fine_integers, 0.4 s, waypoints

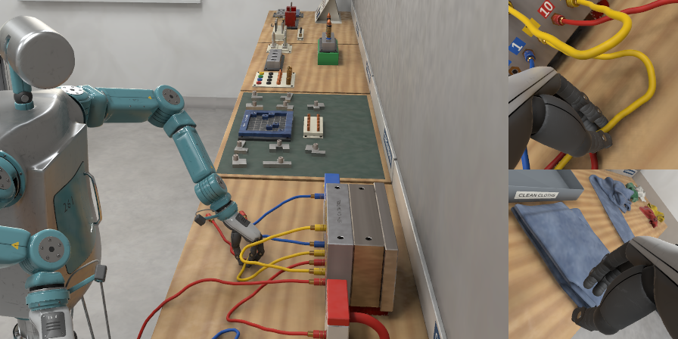R 273 -505 238, 0 0 -100, 34 -94 0, 27, tips 15 26 124, 21 68 125, 4 68 125. L 475 282 15, 0 0 -100, -98 21 0, 7, tips 15 -33 125, 21 -54 126, 4 -56 126. Base. Camera 638 -1319 981, -8 91 -40, 100 9 0
27293,-50507,23783,-30922,-5441,60,2741,1488,2568,12442,2088,6773,12527,398,6845,12500,47543,28221,1546,19750,-24378,39,702,1491,-3284,12536,2120,-5385,12642,424,-5587,12579,0,0,0

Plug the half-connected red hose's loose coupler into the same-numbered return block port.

27339,-50492,23790,-30926,-5441,68,2740,1487,2568,12442,2088,6773,12527,397,6845,12500,47498,28318,1282,19773,-24379,21,0,1491,-3682,12465,2125,-4935,12547,419,-4881,12525,15,-27,-1
